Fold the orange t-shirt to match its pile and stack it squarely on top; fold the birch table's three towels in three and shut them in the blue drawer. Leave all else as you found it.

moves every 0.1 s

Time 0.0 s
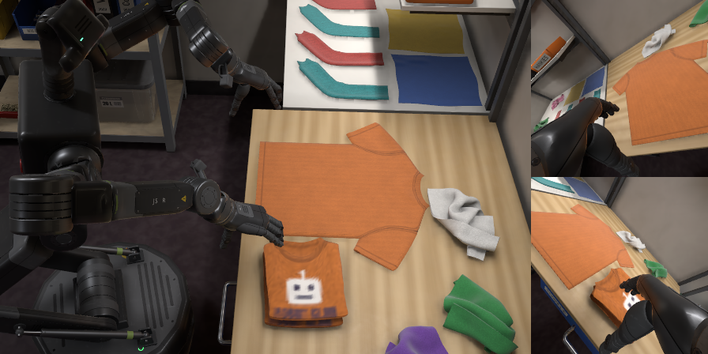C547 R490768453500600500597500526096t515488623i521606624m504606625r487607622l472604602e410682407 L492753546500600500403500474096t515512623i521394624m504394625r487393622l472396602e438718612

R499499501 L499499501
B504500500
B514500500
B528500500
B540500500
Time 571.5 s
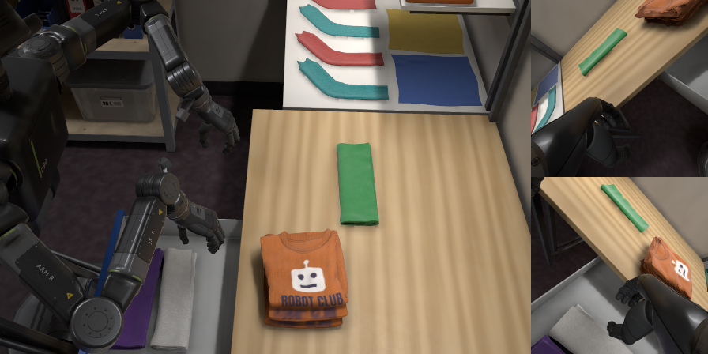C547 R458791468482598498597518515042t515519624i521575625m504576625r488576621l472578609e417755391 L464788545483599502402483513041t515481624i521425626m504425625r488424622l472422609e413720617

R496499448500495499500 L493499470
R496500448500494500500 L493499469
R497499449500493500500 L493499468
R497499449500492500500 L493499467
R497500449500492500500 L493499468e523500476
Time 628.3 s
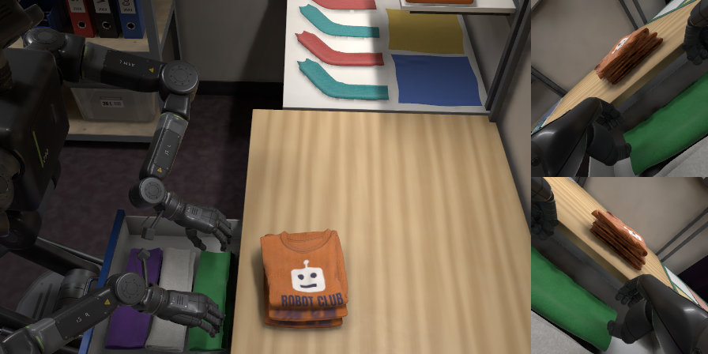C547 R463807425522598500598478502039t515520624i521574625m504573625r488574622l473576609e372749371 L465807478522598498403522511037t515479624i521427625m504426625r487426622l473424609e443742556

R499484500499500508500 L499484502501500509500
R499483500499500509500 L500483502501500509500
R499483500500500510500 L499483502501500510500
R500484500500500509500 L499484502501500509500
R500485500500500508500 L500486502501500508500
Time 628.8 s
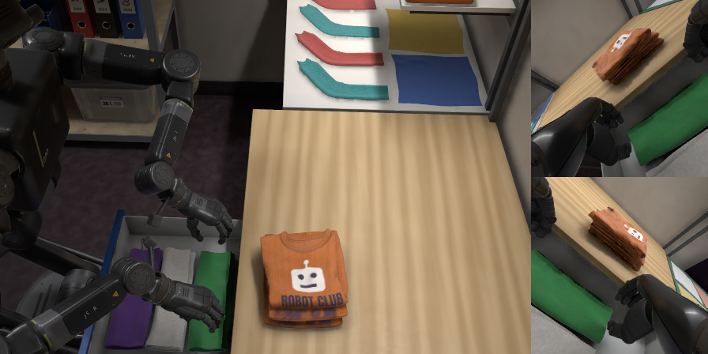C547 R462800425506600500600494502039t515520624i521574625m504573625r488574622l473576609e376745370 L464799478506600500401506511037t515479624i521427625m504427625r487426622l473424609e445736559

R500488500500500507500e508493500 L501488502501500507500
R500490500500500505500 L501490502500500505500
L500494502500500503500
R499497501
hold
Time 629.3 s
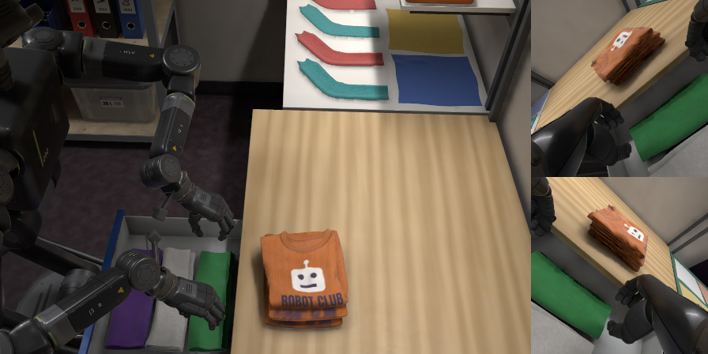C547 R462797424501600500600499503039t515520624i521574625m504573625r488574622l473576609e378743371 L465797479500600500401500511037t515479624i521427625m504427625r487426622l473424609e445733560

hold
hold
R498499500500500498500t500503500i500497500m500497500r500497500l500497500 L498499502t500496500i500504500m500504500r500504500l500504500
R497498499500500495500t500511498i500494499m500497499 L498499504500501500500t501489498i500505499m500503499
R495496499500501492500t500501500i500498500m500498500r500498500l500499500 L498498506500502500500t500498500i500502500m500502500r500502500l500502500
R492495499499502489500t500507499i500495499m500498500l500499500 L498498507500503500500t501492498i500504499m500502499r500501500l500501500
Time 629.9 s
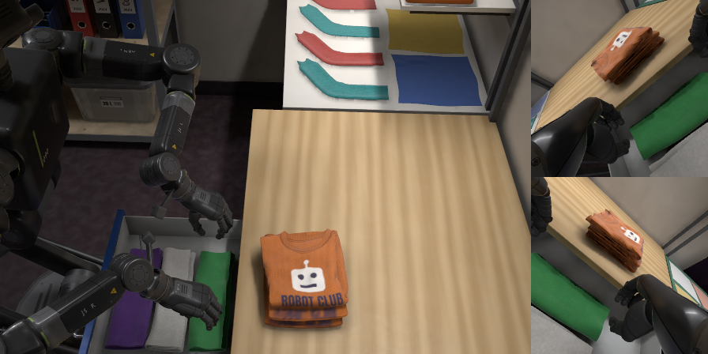C547 R461796424508600500600492502030t515525623i521570625m504571625r488571622l473574609e376742369 L464796480500600500401500513028t515473624i521431625m504429625r487430622l472428609e445733561

R489495498499502487500t502519495i500489498m500494499 L498498509500503501500t502481495i500511498m500506499
R486495498500502486500t500503500i500498500m500499500 L498498511500503501500t500499500i500501500m500501500
R484496498500502485500t499492502i500505501m500502501 L498497511501503501500t499509502i500496501m500499501
R481497498500502485500 L497498512501503501500
R479498498500501485500 L497498512500504501500e500494512
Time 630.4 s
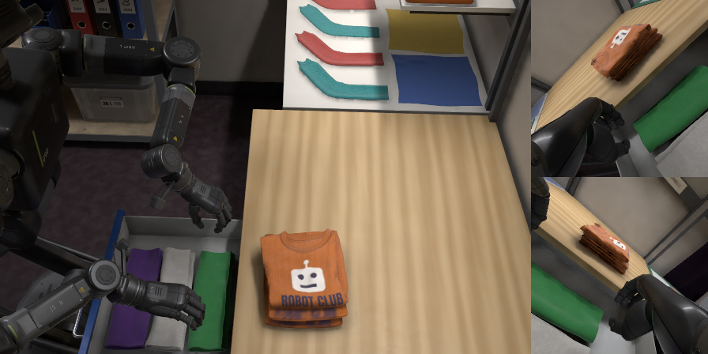C547 R455794422533594499594467498030t515525624i521570625m504570626r488571622l473573609e366735366 L463796485498600501402498519028t515474624i521431625m504431625r487430622l472428609e445732567

R479498497499501485500 L497498513500504501500
R478499498499501486500 L497497513500504501500
R477499498500501486500 L497497514500504501500
R474499497500501486500 L497497515500504501500
R470500496499500486500 L497498516501505501500
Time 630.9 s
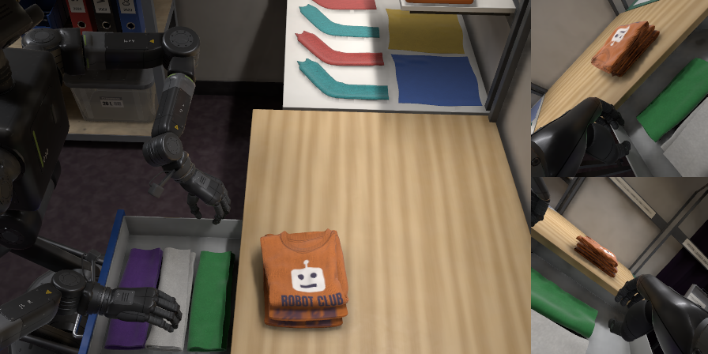C547 R443794420555583497583445497032t515524624i521570625m504570626r488571622l473573609e360727365 L462795492496600502403496526029t515475624i521431625m504431625r487430622l472428609e444730575

R465500496499500487500 L497498517501505502500
R461500496499500487500 L497497518501505502500
R460500497499500487500 L497497519500505502500
R459501498500500487500 L496497518500506501500
R460501500500500490500 L496498518500506501500e494493518
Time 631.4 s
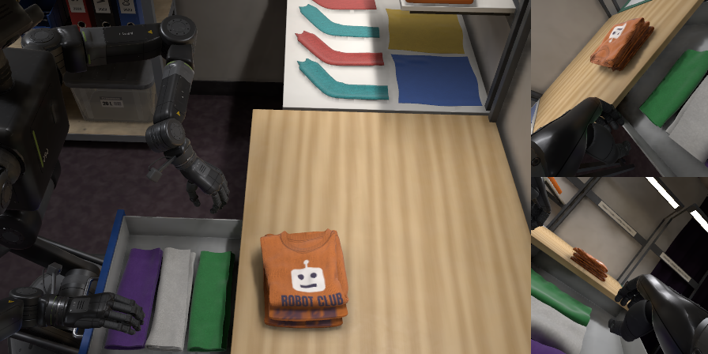C547 R424793418572569497569428497032t515524624i521570625m504570626r488571622l473573609e357725365 L460794500494600503406493535029t515475624i521431625m504431625r487430622l472428609e441728585

R461500501500500493500 L497498516501505501500
R462500503 L498498516501504502500
R461501505499500500500 L497497515500504502500
R461502507499500502500 L497497515500505501500
R460502509499500503500 L497498514500505501500
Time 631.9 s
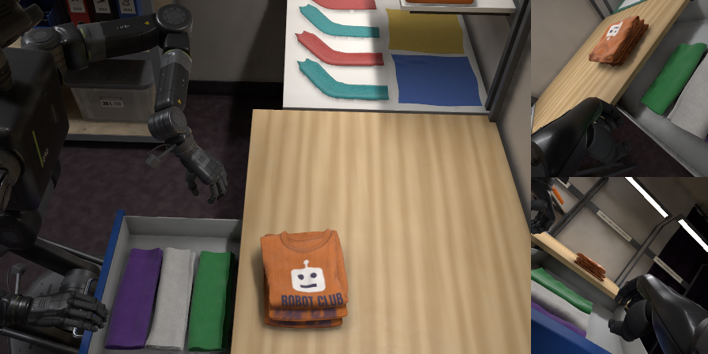C547 R404794420574567497567426497032t515524624i521570625m504570626r488571622l473573609e355727365 L458793508492600505410491542029t515475624i521431625m504431625r487430622l472428609e438725593

R462502511500500503500 L498498514500504501500
R464503512500500503500 L498498514501504501500
R469504512500500503500 L498498514501504501500
R473504513 L498498513500504502500
R480506514500500502500 L498499513500504502500
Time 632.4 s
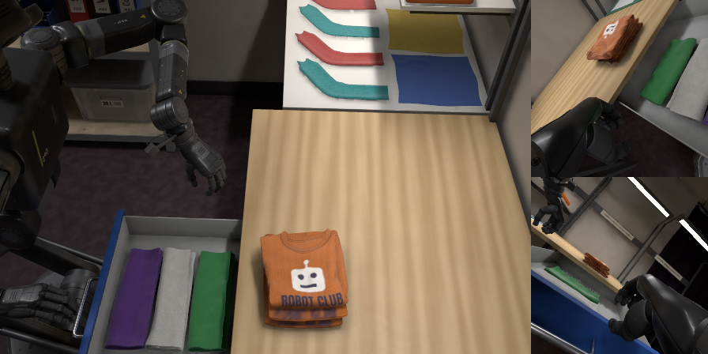C547 R388796426571570497570429497032t515524624i521570625m504570626r488571622l473573609e350733366 L457792514491599506413489548029t515475624i521431625m504431625r487430622l472428609e435724600

R485510515 L498499513500504501500
R488517518 L498499513501504501500
R490523520 L499498512500504501500e493493510
R493526521 L499498511500504501500
R496526520 L499498510500503501500
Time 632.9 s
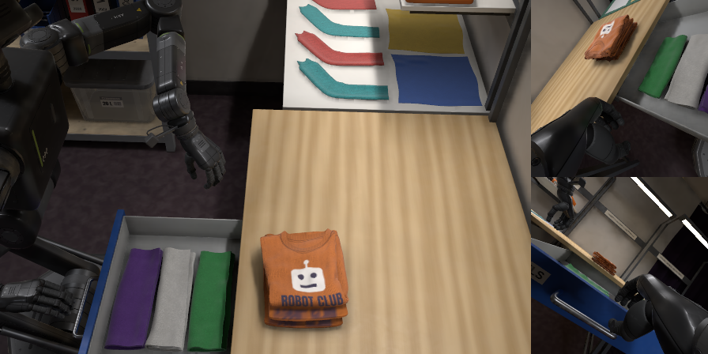C547 R383806435571570497570429497032t515524624i521570625m504570626r488571622l473573609e343746371 L456792520490599507417487554029t515475624i521431625m504431625r487430622l472428609e431721606

R498522516e494526512 L499500508501502501500
R499517512 L500500505
R500509507 L500500503500501501500
L501499501
hold
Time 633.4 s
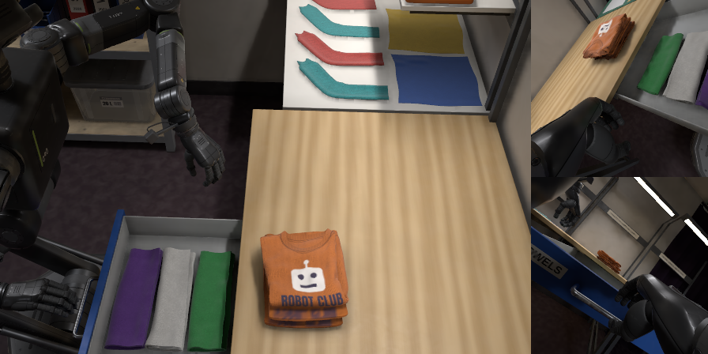C547 R382812439571571497571429497032t515524624i521570625m504570626r488571622l473573609e340755375 L456792522489599508418486556029t515475624i521431625m504431625r487430622l472428609e429721608

R501499500
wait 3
R502500500 L502501500
hold
R502500500
hold
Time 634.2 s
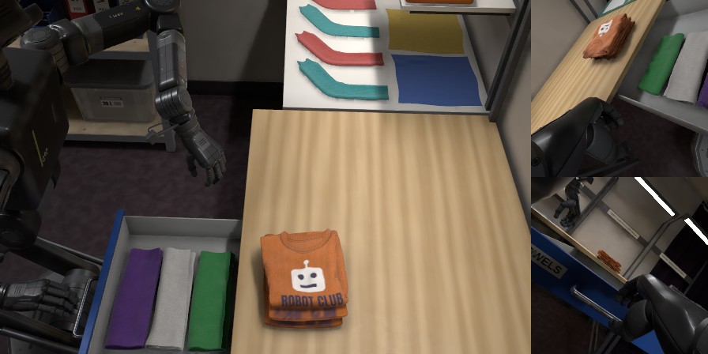C547 R382813439571571497571429497032t515524624i521570625m504570626r488571622l473573609e341755375 L456792522489599508418486556029t515475624i521431625m504431625r487430622l472428609e430721608

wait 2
R502501501
R504503501
R506505502
R507507503
R508508503
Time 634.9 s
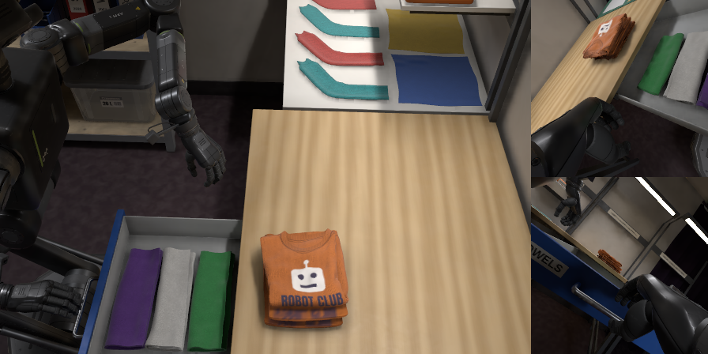C547 R384815440571571497571429497032t515524624i521570625m504570626r488571622l473573609e341756376 L456792522489599508418486556029t515475624i521431625m504431625r487430622l472428609e430721608

R509509502
R510509501
R509508501
R507506501
R505504500
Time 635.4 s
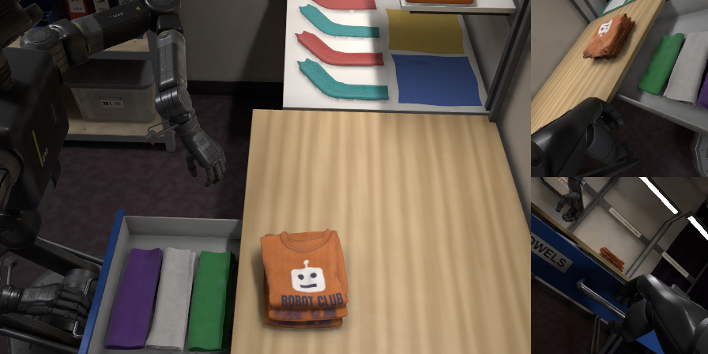C547 R389819440571571497571429497032t515524624i521570625m504570626r488571622l473573609e342759377 L456792522489599508418486556029t515475624i521431625m504431625r487430622l472428609e430721608

hold
hold
hold
Rt500506500i500495500m500494500r500495500l500495500
hold
Rt500506500i500495500m500494500r500495500l500495500
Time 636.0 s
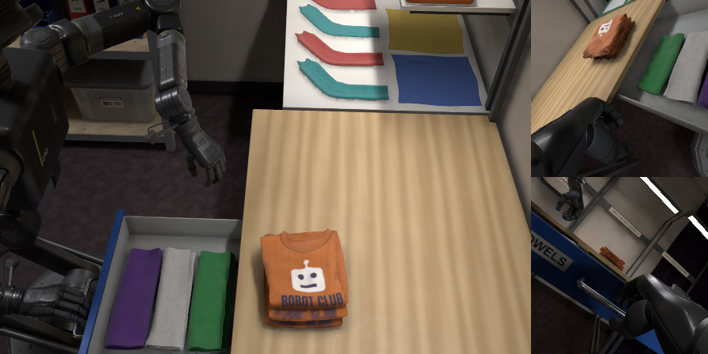C547 R389820440571571497571429497022t515529625i521566625m504565626r488567622l472568609e342759377 L456792522489599508418486556029t515475624i521431625m504431625r487430622l472428609e430721608

Rt500505500i500495500m500494500r500495500l500495500
Rt500504500i500495500m500494500r500495500l500495500
Rt500505500i500495500m500494500r500495500l500495500
Rt500505500i500495500m500494499r500495500l500495500
Rt500505500i500495500m500494500r500495500l500495500
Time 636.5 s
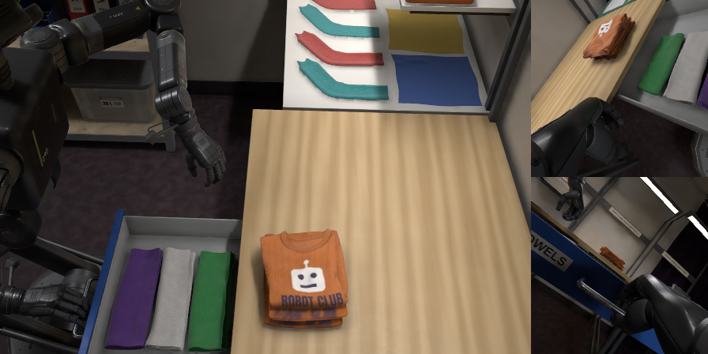C547 R389820440571571497571429497008t515534625i521558625m504556625r488559622l472561609e342759377 L456792522489599508418486556029t515475624i521431625m504431625r487430622l472428609e430721608

Rt500500499i500495500m500494500r500495500l500495500
Rt500499499i500495500m500495500r500495500l500494500
Ri500494500m500499499r500495500l500495500
Rt501511497i500496498m500497498r500493500l500494500
Rt503528489i499489494m500494496r500496498
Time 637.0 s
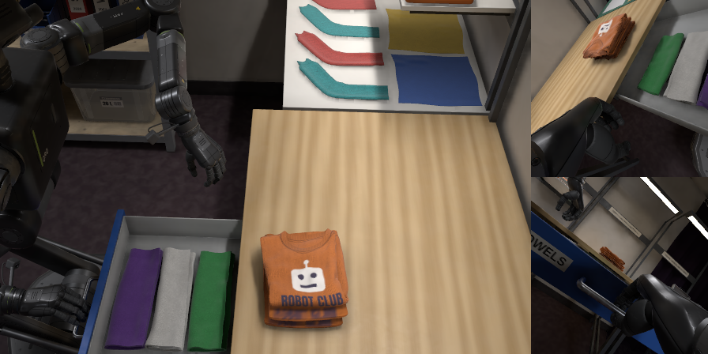C547 R389820440571571497571429497003t515535624i521552625m504552625r487553623l472552610e342759377 L456792522489599508418486556029t515475624i521431625m504431625r487430622l472428609e430721608

Rt506541479i499482489m501489494r501493497
Rt506543476i499480489m501488494r501491496l502497499
Rt506541476r501492496l502496498
Ri500481490l502495498
Rm499491495r502492496
R499497501502500500500l502496499
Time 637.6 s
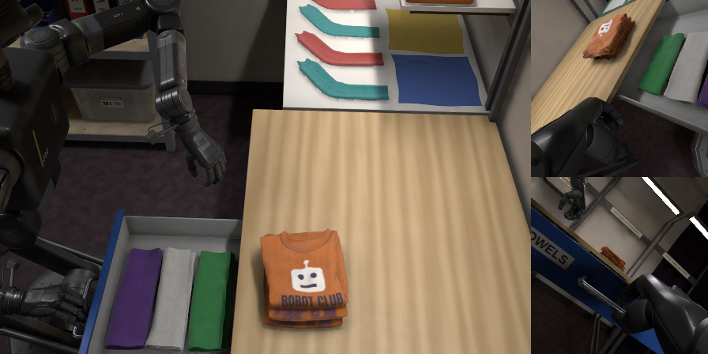C547 R390820440570571496571429499000t515538623i521551624m505549625r487552622l472552609e342759377 L456792522489599508418486556029t515475624i521431625m504431625r487430622l472428609e430721608

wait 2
Rm500491494r502493497l501496499
R501497501
R504497501
R508497500
R513496500501500499500
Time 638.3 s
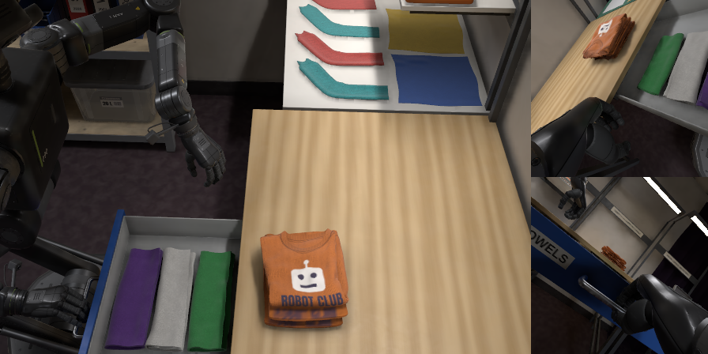C547 R391821440570571497571430499000t515539623i521548623m504546622r488549621l471553610e342759377 L456792521489599508418486556029t515475624i521431625m504431625r487430622l472428609e430721608

R517495500r500496498
R520495500
R523495500501501500500
R525495500
R527495499
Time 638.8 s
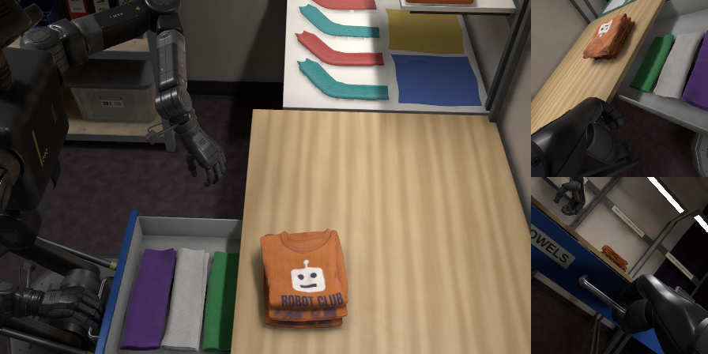C547 R401821439570571496571430499000t515539623i521548623m504546622r488548620l471553610e345760377 L456792521489599508418486556029t515475624i521431625m504431625r487430622l472428609e430721608

R528495499501501500500
R529495499
R530495499
R530495499
R530495499
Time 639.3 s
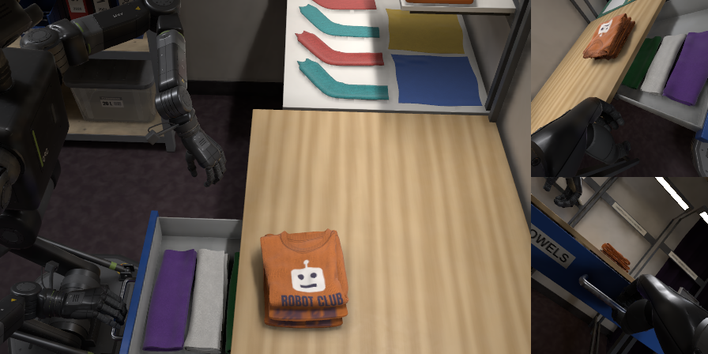C547 R414821439570571496571430499000t515539623i521548623m504545622r488548620l471553610e350760376 L456792522489599508418486556029t515475624i521431625m504431625r487430622l472428609e430721608

R529495499
R529495499
R529495499500500500500
R530495499
R530495499t506539476i499484491m501494497l502495498
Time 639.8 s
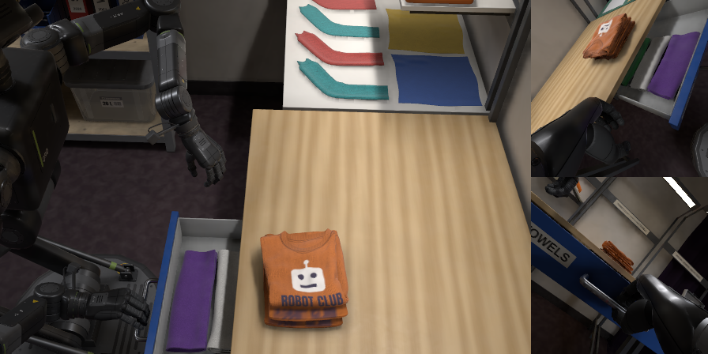C547 R428821438570572496572430500000t515540623i521548623m504545622r488548620l471553610e354762377 L456792521489599508418486556029t515475624i521431625m504431625r487430622l472428609e430721608

R530495499501501499500
R529495499
R529496499
R528496499
R529496499
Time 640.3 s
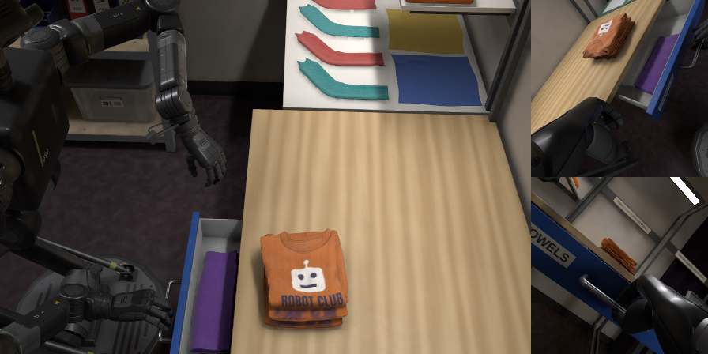C547 R442821438570571497571430500000t516540623i520548622m507545622r488548620l471553610e359764378 L456792521489599508418486556029t515475624i521431625m504431625r487430622l472428609e430721608

R528496499
R528496499
R528496499
R527496499
R525496500
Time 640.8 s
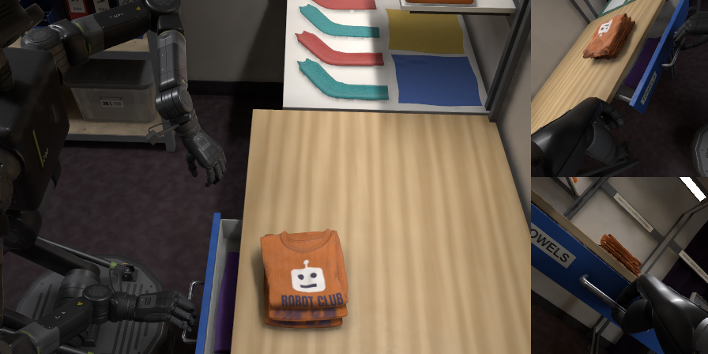C547 R456821437570571496571430500000t516540623i520548622m507545622r488548620l471553610e364768380 L456792522488599508418486556029t515475624i521431625m504431625r487430622l472428609e430721608

R522496499
R520496500500500500500
R518497500
R515497500
R513496500
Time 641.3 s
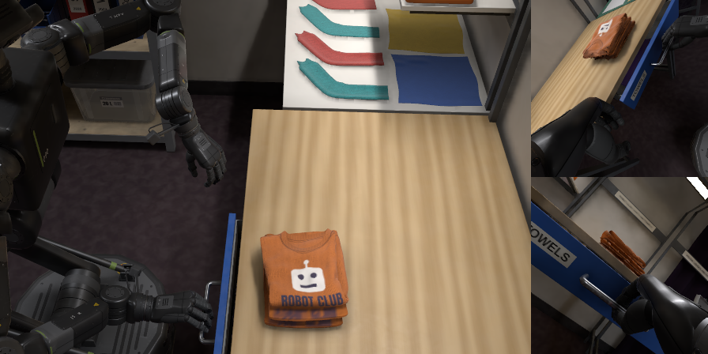C547 R465821437570571496571430501000t516540623i520548622m507545622r488548620l471553610e368770383 L456792521488599508418486556029t515475624i521431625m504431625r487430622l472428609e430721608

R510496500
R508497500
hold
hold
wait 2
R501496500
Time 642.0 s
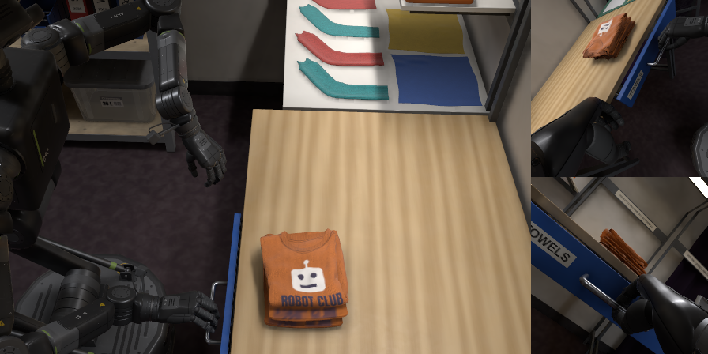C547 R468821436570571496571430501000t516540623i520548622m507545622r488548620l471553610e370771383 L456792522488599508418486556029t515475624i521431625m504431625r487430622l472428609e430721608

R502496500
R503496500
R503497500
R504497500
R504497500
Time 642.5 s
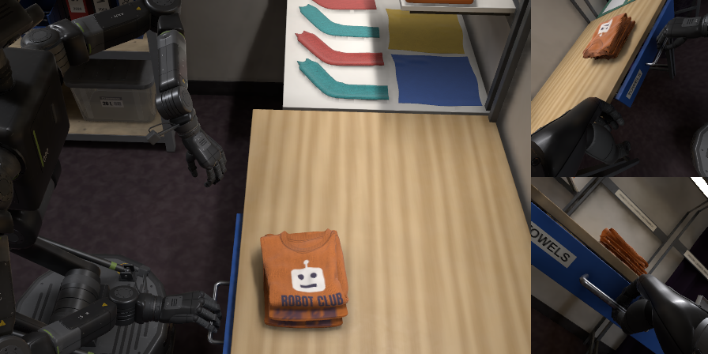C547 R470821436570571496571430501000t516540623i520548622m507545622r488548620l471553610e371771384 L456792522488599508418486556029t515475624i521431625m504431625r487430622l472428609e430721608

R504496500
R503496500
R503496500
R504497500
R504497500
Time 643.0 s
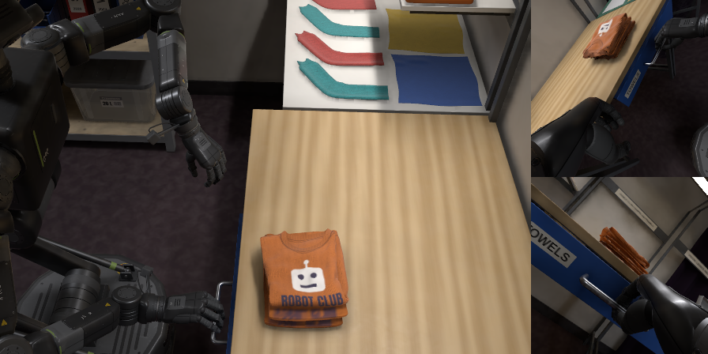C547 R471821436570571496571430501000t516540623i520548622m507545622r488548620l471553610e371771384 L456792522488599508418486556029t515475624i521431625m504431625r487430622l472428609e430721608

R504496500
R503496500
R503496500
R504497500
R504497500
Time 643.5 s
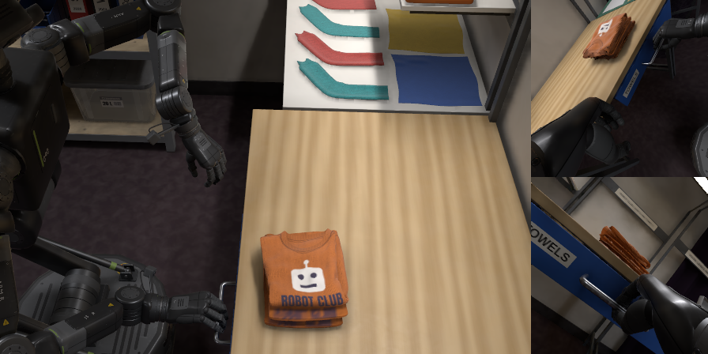C547 R474821436570571496571430501000t516540623i520548622m507545622r488548620l471553610e372772385 L456792522488599508418486556029t515475624i521431625m504431625r487430622l472428609e430721608

R503496500
R503496500
hold
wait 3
R500497500
R501497500
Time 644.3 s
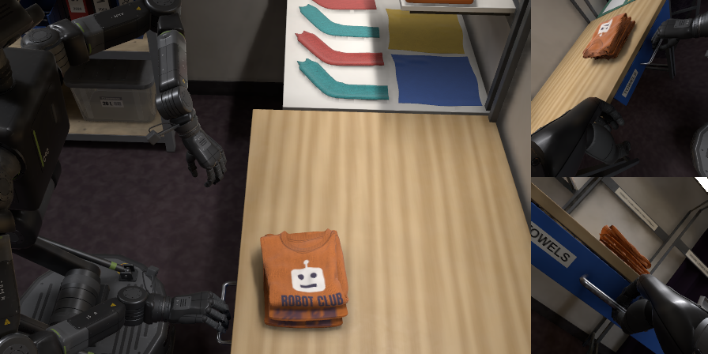C547 R475821436570571496571430501000t516540623i520548622m507545622r488548620l471553610e373772385 L456792522488599508418486556029t515475624i521431625m504431625r487430622l472428609e430721608

R502496500
hold
R502497500
hold
R502496500
R502496500
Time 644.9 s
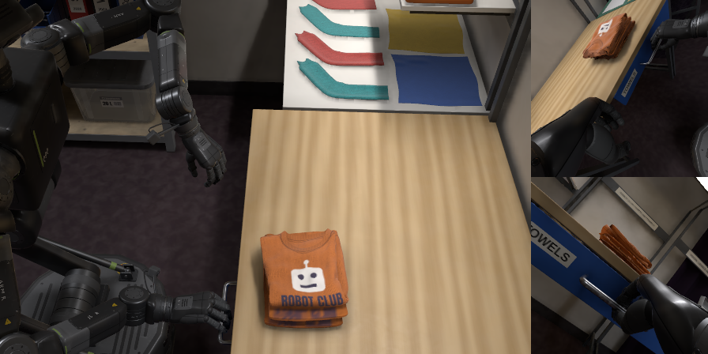C547 R476821436570571497571430501000t516540623i520548622m507545622r488547620l471553610e374772385 L456792522488599508418486556029t515475624i521431625m504431625r487430622l472428609e430721608

hold
R503496500
hold
R504496500
R504496500
R499499501500500500500
hold
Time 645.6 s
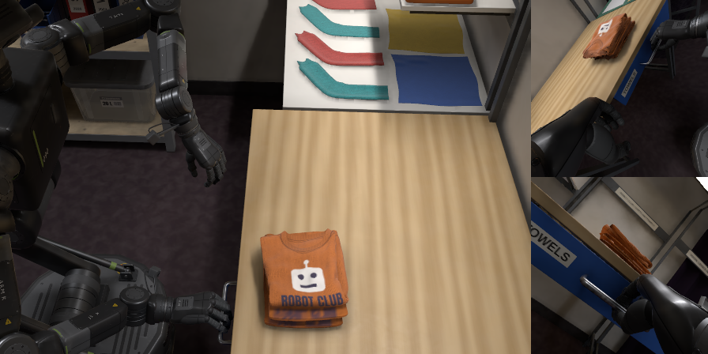C547 R476822436570571497571430502000t516540623i520548622m507545622r488546619l471552610e374773386 L456792521488599508418486556029t515475624i521431625m504431625r487430622l472428609e430721608

hold
Rt506539477
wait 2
Rt504531485i499488494m498496498l501497499
R499497501t501511496i500496498m499499499l500499500
R498497501t500499500i499500500m501501500r500501500l500501500
R497496501t500499500i498501500m502502500r500502500l500501500
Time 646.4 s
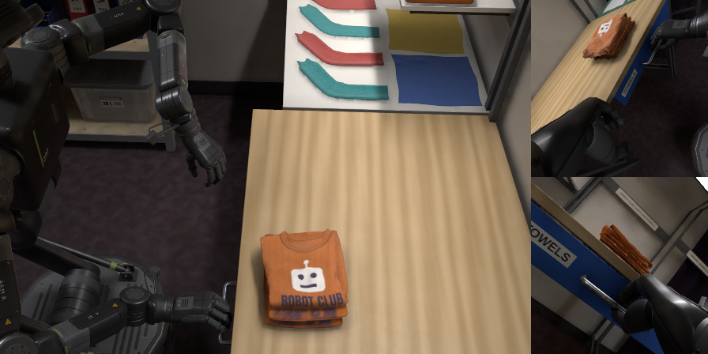C547 R476821436570571497571430501000t516538623i521548623m506545622r488546619l471553610e374772386 L456792522488599508418486556029t515475624i521431625m504431625r487430622l472428609e430721608

R496497501t500499499i499502499m501502500r500502500l500502500
R496497500t500500499i500503500m501503501r500503500l500503500
R496497500t500496500i500508502m501511502r500508500l500507500
R495497501t500488501i500518503m500516502r499515501l500514499
Rt499486501i500517502m499519502r500521501l500511500
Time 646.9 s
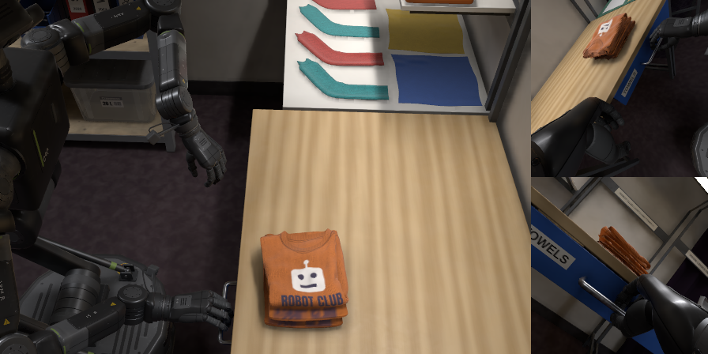C547 R475820436570571497571430501011t516531624i521558624m507556623r488557620l471561610e373772385 L456792522488599508418486556029t515475624i521431625m504431625r487430622l472428609e430721608

Rt499491501r500513501l501511499
Rt500498500m499507501r500506501
Rm498502501
Rt500502500
hold
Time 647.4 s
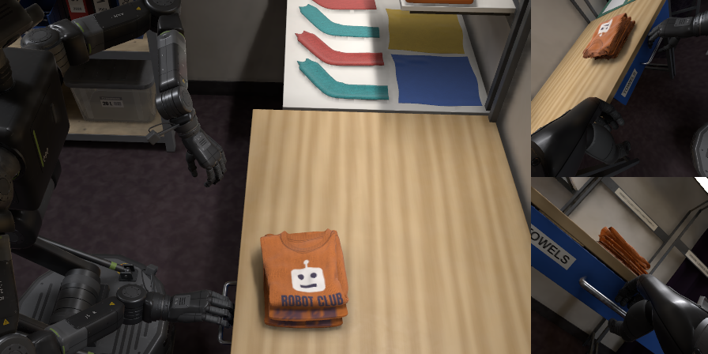C547 R474820436570571497571430501030t515524624i521569625m505569626r488570622l472572609e373772385 L456792522488599508418486556029t515475624i521431625m504431625r487430622l472428609e430721608

Rm499500500
R498499500
hold
hold
hold
R497496501
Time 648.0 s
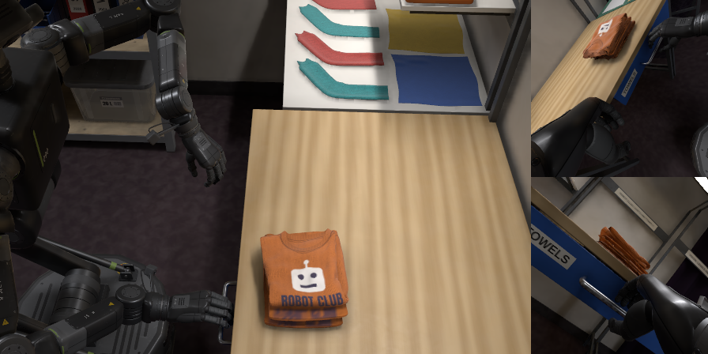C547 R474820436570571497571430501030t515524625i521569625m504569626r488570622l472572609e372772385 L456792522488599508418486556029t515475624i521431625m504431625r487430622l472428609e430721608

R494493501
R490489501
R487487501
R484484501
R483483501
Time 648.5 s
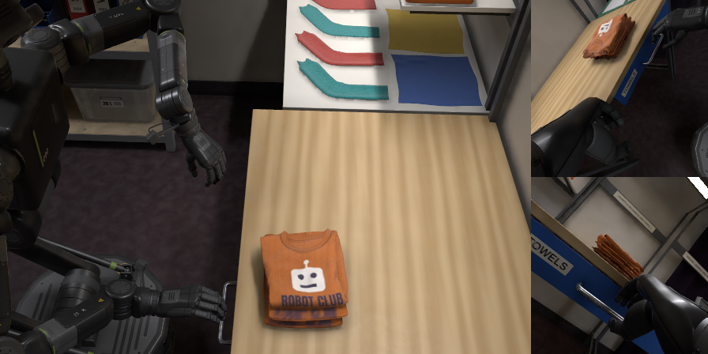C547 R468814437570571497571430501030t515524625i521569625m504569626r488570622l472572609e370768382 L456792522488599508418486556029t515475624i521431625m504431625r487430622l472428609e430721608

R482483500501500501500
R482483499502500501500
R482482497502501501500
R482482497502501501500
R482483498501501503500
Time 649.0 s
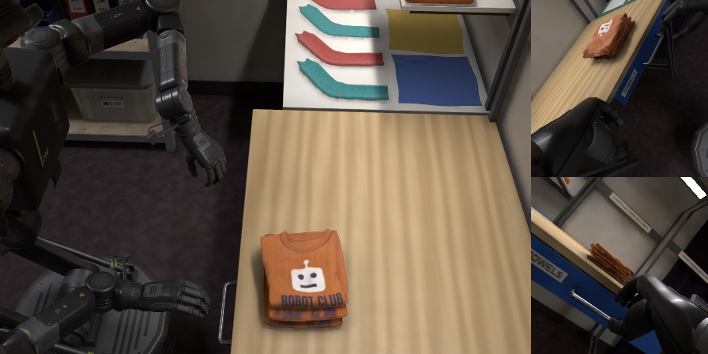C547 R459806435568573498573432498030t515524625i521569625m504569626r488570622l472572609e365761376 L456792522488599508418486556029t515475624i521431625m504431625r487430622l472428609e430721608

R483483498500500503500
R483482498500500504500e498479490
R483482498500500504500e498477489
R483481498500501504500
R483481498500501504500
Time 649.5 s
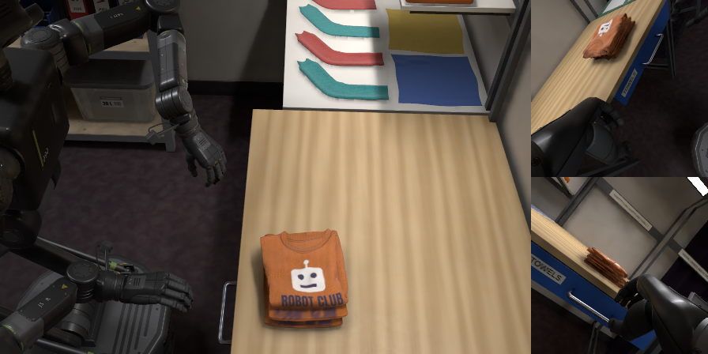C547 R450797434563577498577437497030t515524625i521569625m504569626r488570622l472572609e363751371 L456792522488599508418486556029t515475624i521431625m504431625r487430622l472428609e430721608

R483482497500501504500
R484482498500500504500
R485483498500500503500
R488486498500500503500
R493492498
